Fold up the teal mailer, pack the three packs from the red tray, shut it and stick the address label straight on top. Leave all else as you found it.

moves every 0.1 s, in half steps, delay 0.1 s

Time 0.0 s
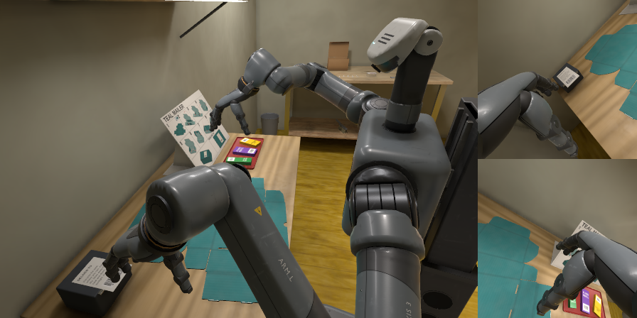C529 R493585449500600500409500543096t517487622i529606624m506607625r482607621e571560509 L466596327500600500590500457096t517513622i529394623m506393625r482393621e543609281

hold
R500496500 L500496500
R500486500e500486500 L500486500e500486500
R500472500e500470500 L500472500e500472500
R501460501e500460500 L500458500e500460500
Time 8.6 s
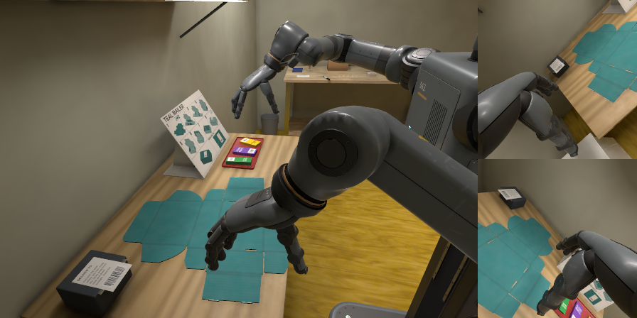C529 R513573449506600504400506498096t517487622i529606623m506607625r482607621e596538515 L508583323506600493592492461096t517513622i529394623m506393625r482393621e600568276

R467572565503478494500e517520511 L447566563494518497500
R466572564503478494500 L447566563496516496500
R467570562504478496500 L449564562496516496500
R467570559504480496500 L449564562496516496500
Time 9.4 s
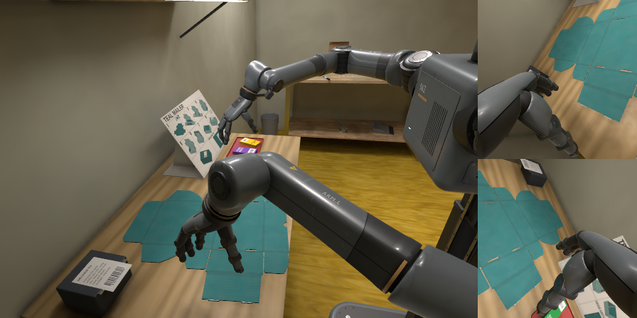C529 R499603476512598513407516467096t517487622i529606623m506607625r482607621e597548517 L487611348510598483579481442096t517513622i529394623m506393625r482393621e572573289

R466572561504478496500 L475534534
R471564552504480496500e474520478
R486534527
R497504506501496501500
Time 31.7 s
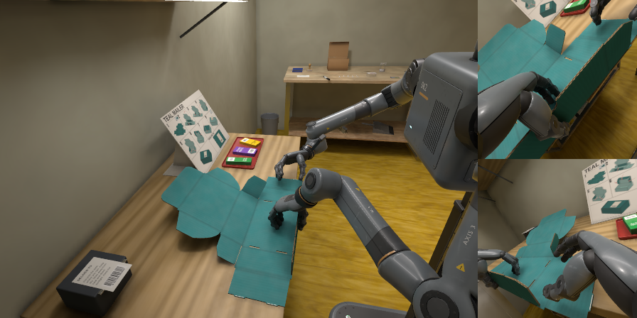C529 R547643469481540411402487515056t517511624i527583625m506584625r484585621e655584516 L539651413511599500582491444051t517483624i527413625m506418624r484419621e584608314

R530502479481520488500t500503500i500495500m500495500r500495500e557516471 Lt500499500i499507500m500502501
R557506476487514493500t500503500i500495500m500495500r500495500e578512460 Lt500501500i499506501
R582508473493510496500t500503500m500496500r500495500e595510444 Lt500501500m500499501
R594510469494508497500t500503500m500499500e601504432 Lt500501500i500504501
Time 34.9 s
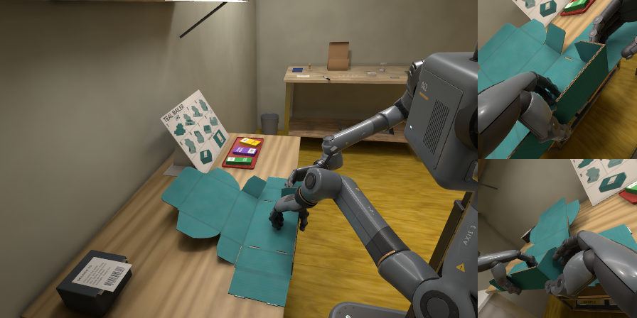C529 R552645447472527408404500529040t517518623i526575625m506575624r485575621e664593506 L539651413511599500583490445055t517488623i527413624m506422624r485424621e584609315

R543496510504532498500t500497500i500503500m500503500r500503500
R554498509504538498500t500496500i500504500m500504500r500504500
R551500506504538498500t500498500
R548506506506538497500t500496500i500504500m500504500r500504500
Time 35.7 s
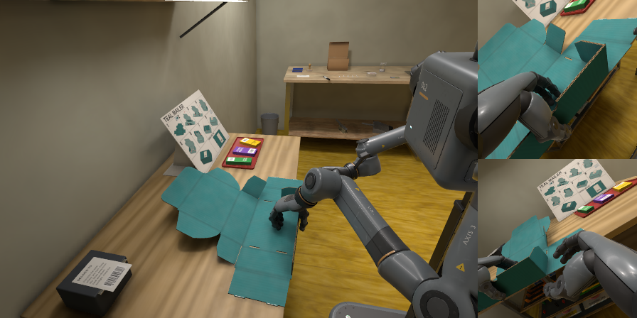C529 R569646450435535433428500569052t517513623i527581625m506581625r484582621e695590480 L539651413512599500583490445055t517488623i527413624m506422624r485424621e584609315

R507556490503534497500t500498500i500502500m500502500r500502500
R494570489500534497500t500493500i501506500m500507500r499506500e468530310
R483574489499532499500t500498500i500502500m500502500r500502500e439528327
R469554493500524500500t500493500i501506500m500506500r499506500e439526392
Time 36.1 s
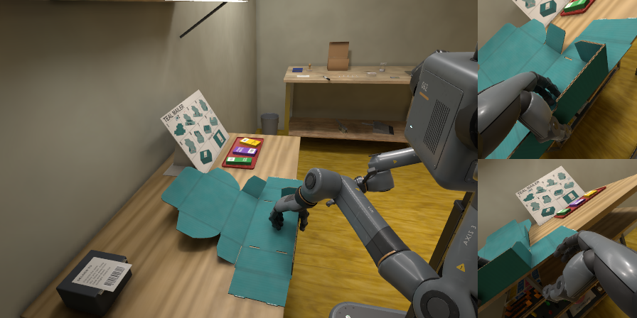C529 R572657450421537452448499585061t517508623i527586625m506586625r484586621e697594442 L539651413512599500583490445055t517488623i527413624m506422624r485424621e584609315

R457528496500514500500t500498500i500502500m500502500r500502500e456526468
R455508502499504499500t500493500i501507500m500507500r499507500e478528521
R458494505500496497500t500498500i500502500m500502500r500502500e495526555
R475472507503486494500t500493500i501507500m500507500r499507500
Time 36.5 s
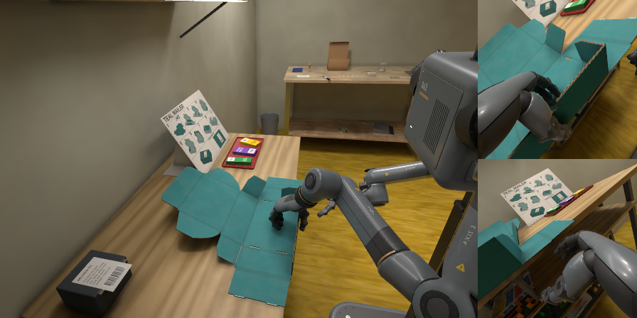C529 R564665449416537461458500591072t517502624i528591625m506591625r483591621e687600430 L539651413511599500583490444055t517488623i527413624m506422624r485424621e584608315

R495458509504476493500t500498500i500502500m500502500r500502500
R509458511503468494500t500493500i501507500m500507500r499507500
R511464515501464499500t500497500i500504500m500503500r500503500
R508470518499462501500t500493499i501509499m500508500r499507500
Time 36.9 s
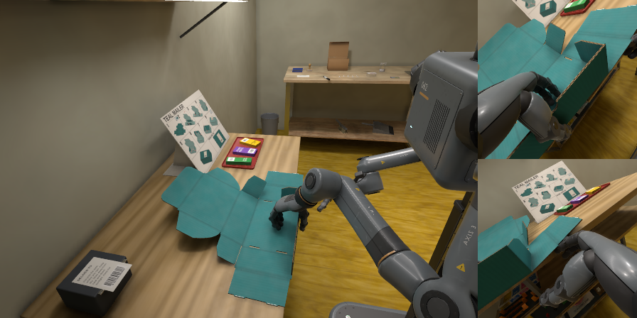C529 R563658450424541450445500583083t516496624i528596625m506597625r483597621e692600460 L539651413511599500583490445055t517488623i527413624m506422624r485424621e584608315

R505474518499462501500t500497500m500503500r500503500
R505476518497462503500t501493498i501511496m500508499r499508499
R504476520493462505500t501498500i501505498m500502500r500502500e474462582
R501476517490462505500t500494497i501509496m500506498r499506498e475472556
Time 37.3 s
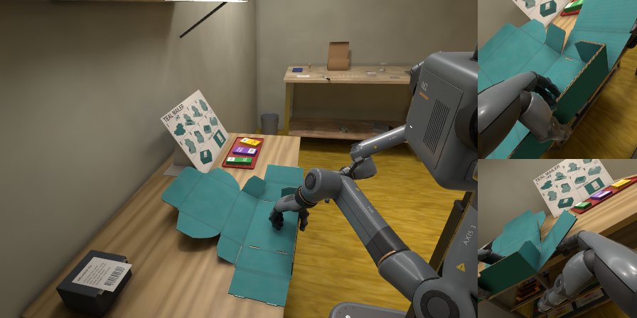C529 R566652452441540430424500565096t517490623i529605624m506604625r482604621e688591489 L539651413511599500583490445055t517488623i527413624m506422624r485424621e585608315

R496476516490462505500t500499500i500504498m500499500r500499500e475484539
R491478519489464506500t500495498i501510496m500505499r500505498e472496531
R484480520488466508500t500499500i501506497m500501500r500501500
R464482524488468508500t500495497i501513493m500507497r499507497e454526515
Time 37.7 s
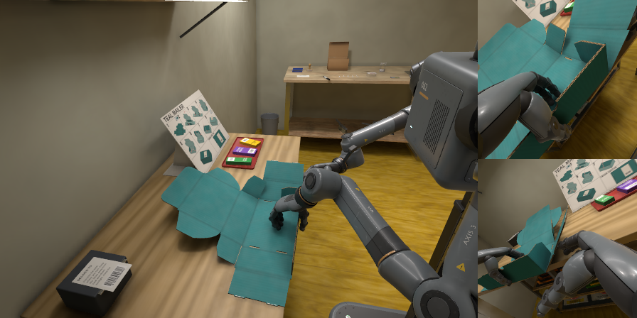C529 R567647455459533415410501544096t517486621i529607623m506607624r482607620e682587500 L539651413511599500583490445055t517488623i527413624m506422624r485424621e584608315

R443486529487474505500t500499500i501506497m500500499r500500501e438538514
R421492530493486499500t500495497i501513492m500505497r500505498e426528524
R404494528500498494500t500492496i502514489m500507495r499507495e417510540
R395494528509508487500i502515487e413482553
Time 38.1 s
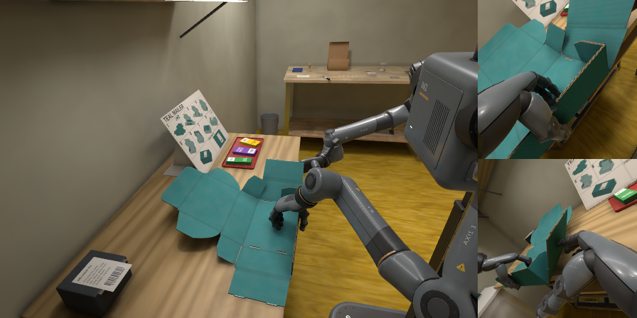C529 R557643461477523405403501524096t517482620i530615620m506611622r482612619e670593504 L539651413511599500583490445055t517488623i527413624m506422624r485424621e584609315

R394494527516514482500i501510489e408456565
R402494524518516484500i500503494m500502499e404438566
R413496521516516485500i500498500e400428558
R424496517515514487500i499491507
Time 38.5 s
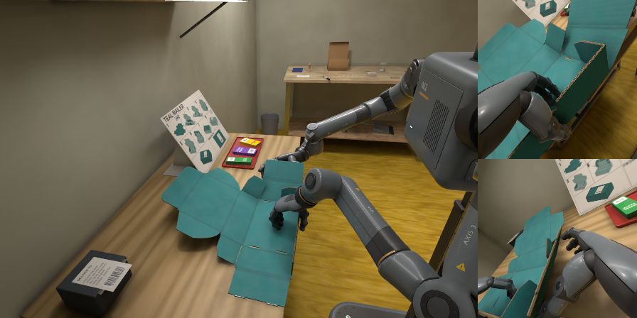C529 R536642466473533410405508531096t516475616i532629607m506619617r481619614e649586516 L539651413511599500583490445055t517488623i527413624m506422624r485424621e584609315

R437496513515512489500i499491509
R449500511514510491500t502500500i499493507
R455500510514508491500
R456504509515508489500
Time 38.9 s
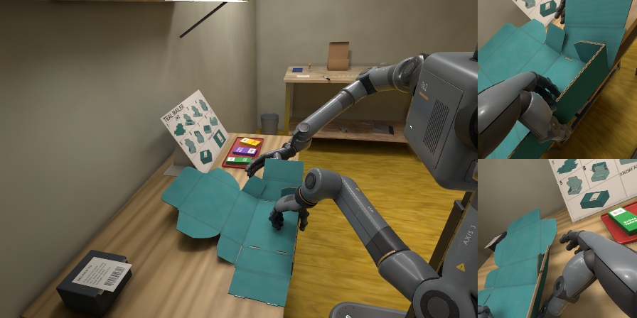C529 R522641469469545416409512540096t516475616i531620615m506619617r481619614e628568524 L539651413511599500583490445055t517488623i527413624m506422624r485424621e584608315

R458506502516506488500
R462510495521504486500t502499500
R463512490523502486500
R461514486526502483500e389422447 Le499502504
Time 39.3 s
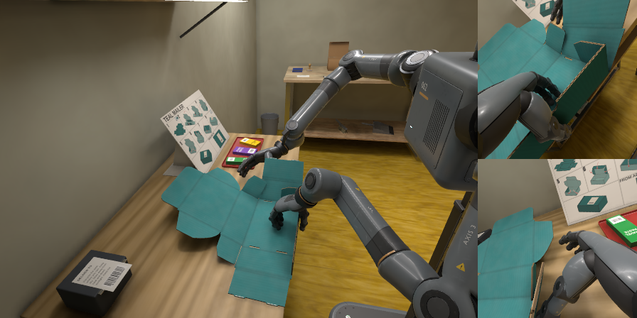C529 R514643471469557424412513546096t516475616i530618616m506619617r481619614e608552522 L539651413511599500583490445055t517488623i527413624m506422624r485424621e584608315

R461518483526502483500e371414416
R464510486514494491500t502501500e415448438
R473504486497482497500e488510492
R485506484484478499500t502501500
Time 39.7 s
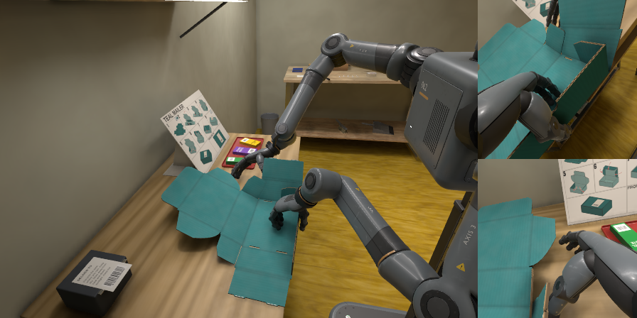C529 R507645469474570433413513548096t517474616i530618616m506619617r481619614e588538510 L539651413512599500583490444055t517488623i527413624m506422624r485424621e585608315

R491502489480482504500
R491498489479484505500
R493496490478486504500t502497499
R495496493475490504500i500498501
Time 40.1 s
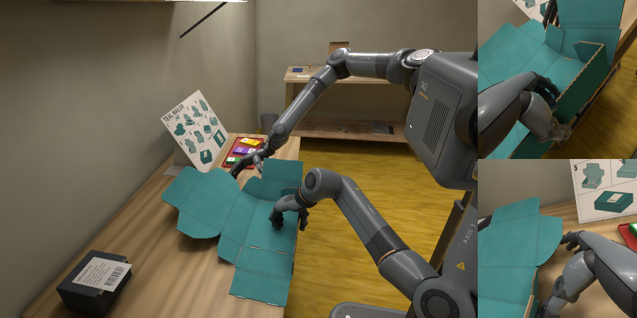C529 R505645467483560422407517533096t517477617i531619615m506619617r481619614e598553517 L539651413511599499583490445054t517488623i527413624m506423624r485424621e584608315

R497496494472492504500t502496499
R497494494469492504500
R497490489463490504500t501498499
R497490486461490504500t501498499
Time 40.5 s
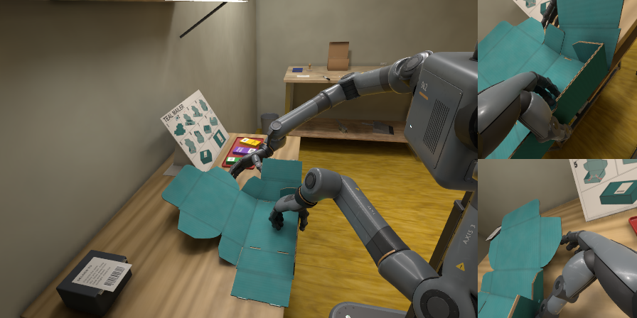C529 R505643466486543411405520524096t518474616i530618616m506619617r481619614e611575517 L539651413511599499583490445054t518488623i527413624m506423624r485424621e585608315

R498490487462490503500t500504501i500497501m500499500e505568462
R501488482467484500500t499510505i500494503m500497501e494554462
R506488473473480497500t500513506i500493503m500496502e487538467
R518486462482482499500t501509504i500496502r501494504
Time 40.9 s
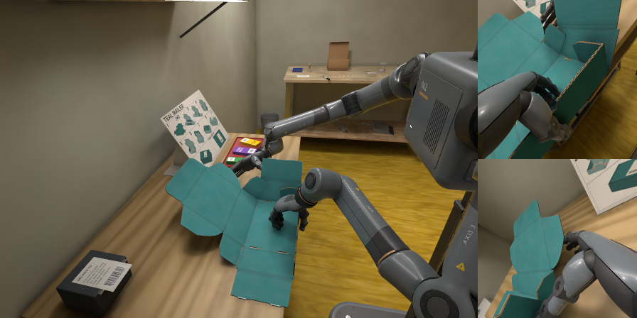C529 R506639463495518402403523509096t516477617i530615617m506618617r481619614e612589509 L539651413511599500583490445054t518488623i527413624m506423624r485424621e585608315

R534486458490488502500t501508502i500493504m500493504r501492505
R549486461495498506500t501504500i500496503r501489507e557518509
R557486468495506509500t501499499i500498502m500497502e575520510
R558490472496510507500t501496498
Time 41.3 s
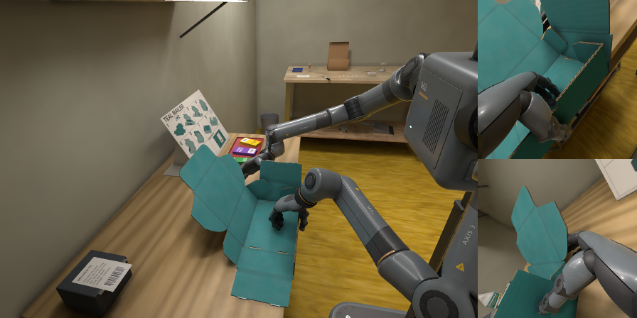C529 R513635455503508400402522499096t516488621i529608621m506611621r482611619e617593508 L539651413512599500583490445054t518488623i527414624m506423624r485424621e585609315

R553494475496510507500t501495499
R551498477495510506500t500497499r500499500
R544498478496510504500t500498499i500499500
R525500488
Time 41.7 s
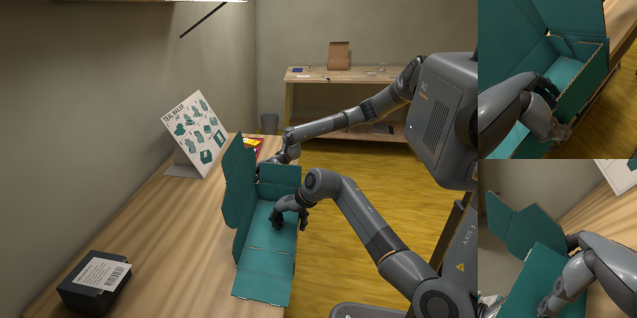C529 R524633450496506400401516505096t517485620i529610621m506611622r482607621e633596510 L539651413512599500583490445054t518488623i527414624m506423624r485424621e584609315

Rm500500501r500498501
R498502496499500499500t500499500r500497501
hold
Rt500499500
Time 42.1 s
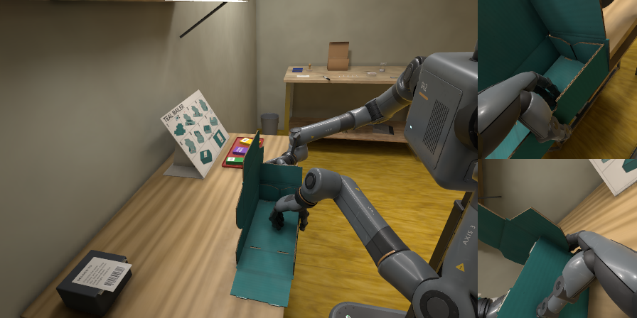C529 R528633449491504400402515509096t517483619i529609621m506611622r482612619e637596510 L539651413512599500583490445053t518488623i527414624m506423624r485424621e584609315

R498504490497502500500i500501500
R495504473494514500500
R491508459493524502500
R494520459494524503500r500497501
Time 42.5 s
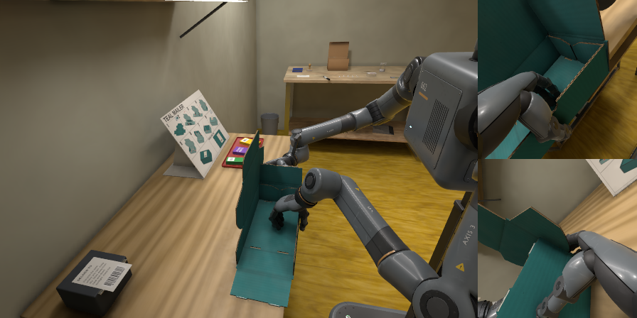C529 R528633447487502401402515513096t517483619i530611621m506611623r482612619e639597508 L539651413512599500583490445053t518488623i527414624m506424624r485424621e585609315

R496528463496518504500
R497534470497512503500i500498501
R491532481499506501500t498501500r500498501
R476522491501502501500 L504534490
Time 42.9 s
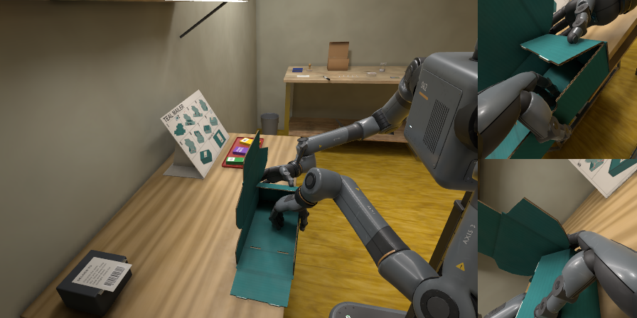C529 R527636443473498404404512526096t519481619i530612620m506611623r482612619e643604501 L539651413512599500583490445053t517488623i527414624m506424624r485424621e584608315

R459512500503502503500
R447508508503502503500 Lt499500500
R442506512503502503500r500498500
R443508515504504504500t495498499i501506496m500506496r499506496
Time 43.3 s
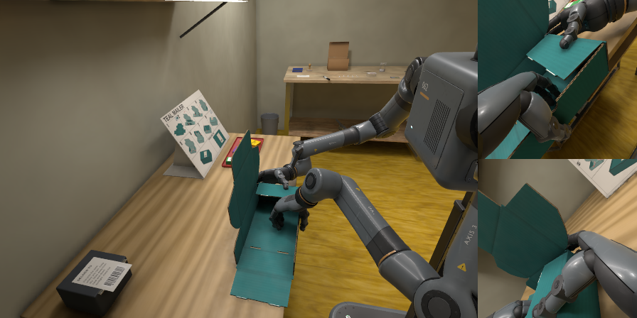C529 R520638442473499404404510527096t522480618i530610621m506611623r482610620e637607499 L539651413512599500583490445054t517488623i527413624m506422624r485424621e584609315

R447510516506504505500t494495498i501508495m500508495r499508495
R461516513510502501500t493495497r499509494
R474518511513502498500t492497498
R483516509t491500499
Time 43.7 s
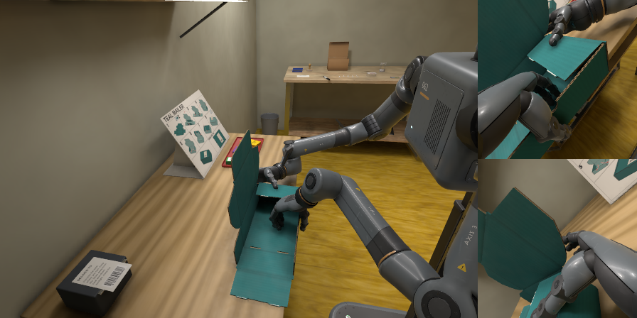C529 R511638444472501404404508528096t522473616i530617617m506618618r481616615e630607497 L539651413512599500583490445055t517489623i527413624m506422624r485424621e584609315

Rt490500499r500501500
R489514506t489501499
Rt488501500
Rt487501499
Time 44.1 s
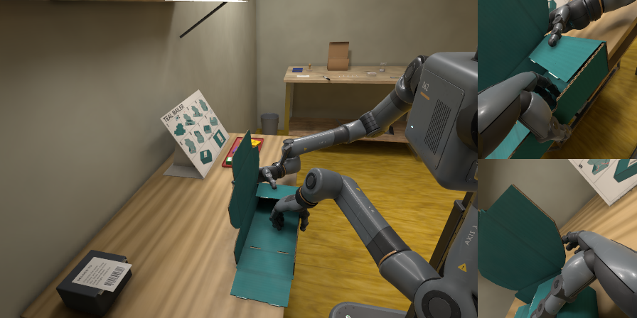C529 R511638445471505404405508529096t522473615i530618616m506619618r481619614e629606499 L540651413512599500583490445055t517489623i527413624m506422624r485424621e584609315

Rt486502500
Rt486504500 L504518493t500501501i500503501m500497501r500498500
Rt486506501 L508494491t500503500i500501500m500494501r499493500
Rt486505500 L504456493494498492500t500505500i500500501m500492500r499489500
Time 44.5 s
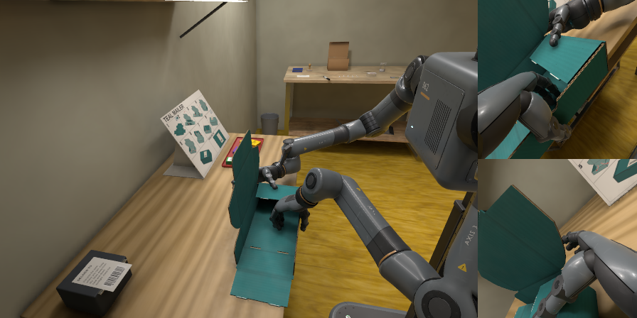C529 R510638445471505404405509529096t520471615i530618616m506619618r481619614e629605499 L540651413512599499583489445057t517489624i527412624m506420624r485424621e584609315

Rt485505500 L497416497t500505500i500498500m500493500r499490500
Rt485504499 L497400503i500498500e464484510
Rt485503499 L499402504499502499500t499500500i500501500m500501500r500499500
Rt485502498 L499426510501512501500t500499500r500501500
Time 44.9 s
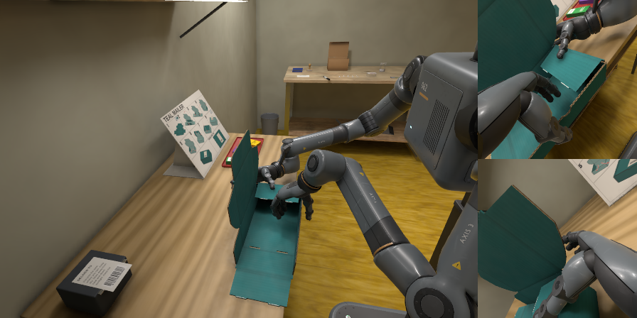C529 R510638445471505404405509530096t518476616i530618616m506619618r481619614e628605500 L542636411515599497583486446066t517494624i527412625m506412624r484412621e580607315

L502458521504524501500i500501500m500501500
Rt485500498 L505482527507532504500t500498500r500503500
L505494529509534505500t501488500i500506500m500503500r500504500
L507504531509536505500t500497500i500503500r500503500
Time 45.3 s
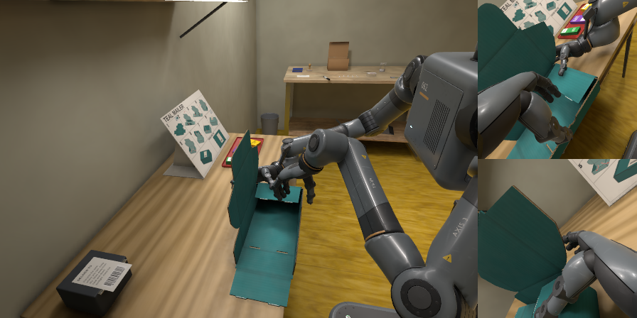C529 R510638445471505404405510530096t518477617i530618616m506619618r481619614e628605500 L543624415512599498574489433064t517493624i527413625m506413624r484414621e575604317

Rt485500498 L505506529509536505500t500493500i500504500m500503500r500504500
L505506529509536505500t500501500i500500499m500501500r500501500
Rt485500498 L505506529509534502500t500498500i500501500m500501500r500504500
Rt485501498 L504506531509534502500t501487498i499508499m500505499
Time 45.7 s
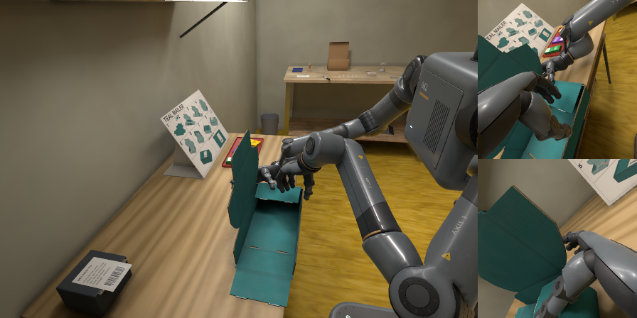C529 R510638445471505405405510530096t517474616i530618616m506619618r481619614e628605500 L545624421508600502553497415053t517486624i527418625m506416624r484418621e573602316

L501504531509536505500t500498500i500504500m500503500
L503504532510536507500t499500500i500504500m500505500r500503500
Rt485503499 L503506532509534505500t499500500m500500501r500504500
L503504532509534505500t500501500i500500501r500501500
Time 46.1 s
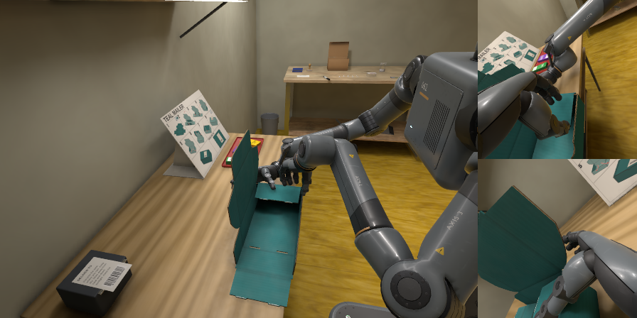C529 R510638445471505405405510530096t517473615i530618616m506619618r481619614e628605500 L546625427505600505532503405043t517481623i526423624m506420624r485421621e570600317

L500506533510536504500t500498500i500503500m500505500r500503500
Rt486504499 L501506534510536504500t500498500i500504500m500505500r500504500
L501506534509534505500t500497500i500505500m500505500r500505500
L501504534509534505500t500499500i500501500m500501500
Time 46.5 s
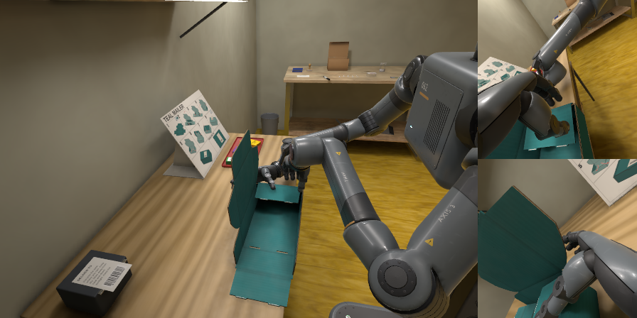C529 R510638445471505405405510530096t517474616i530618616m506619618r481619614e628605500 L547626435503599512502512401040t517481623i526425625m506424625r485425621e565598320

L499504534507534504500t501488498i499507499m500504499r500502500
L498504526506526503500t500498500i500502500m500503500
Lt500492498i500506499m500504499
Rt485501498 Lt499504501i500498500m500501500
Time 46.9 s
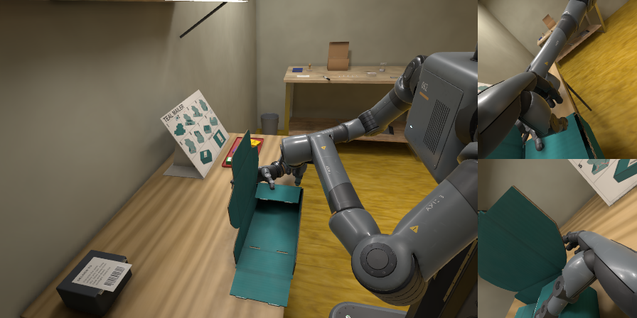C529 R510638445471505404405510530096t517476616i530618616m506619618r481619614e628605500 L548626441503599516479517404028t517473623i526431624m506428624r485429621e560595325

hold
Rt485500498
hold
hold
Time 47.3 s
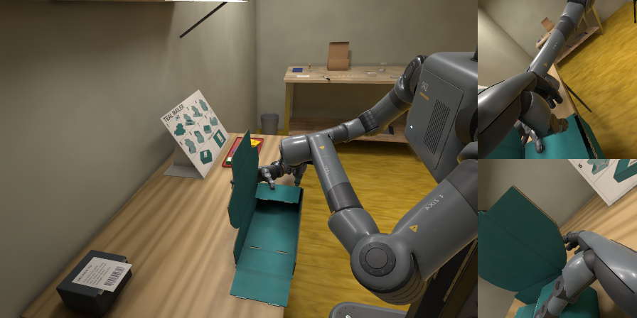C529 R510638445471505405405510530096t517474615i530618616m506619618r481619614e628605500 L548626441503598517478517404031t516477624i526429624m506429624r485429621e560595325

L492504503
hold
Rt486503499 L494504503
hold
Rt486504499
L496504502
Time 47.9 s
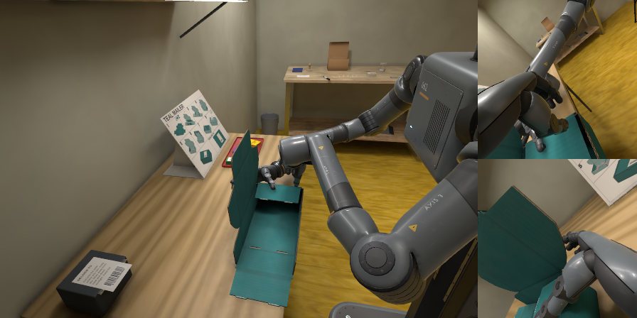C529 R510638445471505405405510530096t517474616i530618616m506619618r481619614e628605500 L548627442503598517478517404031t516477624i526429624m506429624r485429621e560595326

L492522500
L489546500501500499500
L486558501503500497500
Rt486501498 L487558499
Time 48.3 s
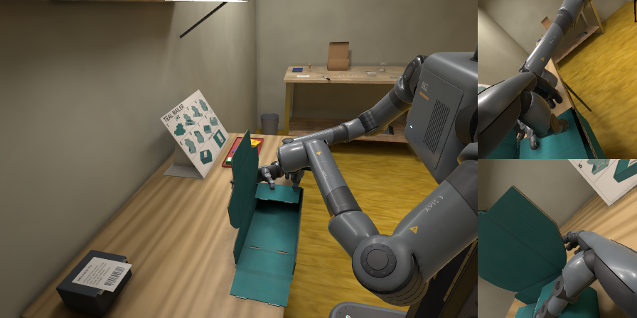C529 R510638445471505404405510530096t517476616i530618616m506619618r481619614e628605500 L547633441504598518478518404031t517477624i526429624m506429624r485429621e561596326

Rt486500498 L490558499501502499500
L494556500
R496514504506498505500 L496554499503502500500t500502500
R493506505509498505500t487501498 L497550500503502500500t500501500m500501500r500502500
